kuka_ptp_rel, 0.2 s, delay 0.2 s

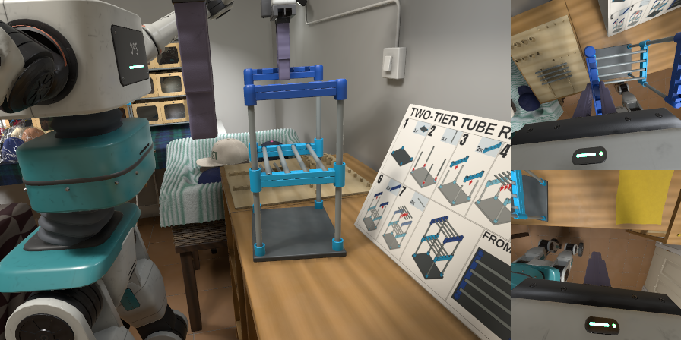R joints 141 80 -105 121 -63 116 -135, 299 -366 341, 0 -1 -100, 0 -100 1, 0. L joints 120 29 -94 90 -63 100 -120, 444 124 353, 0 0 -100, -4 -100 0, 17. Torso joints 385. Base. Camera 333 -706 406, 4 95 -32, 100 -6 -6

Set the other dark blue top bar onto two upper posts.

R: PTP_REL {A1 0.05, A2 0.03, A3 0.04, A4 0.04, A5 0.04, A6 0.05, A7 0.04}
R: GRIP(0.4)
L: PTP_REL {A1 -0.25, A2 0.14, A3 -0.10, A4 0.39, A5 -0.23, A6 -0.32, A7 0.15}
L: GRIP(0.0)
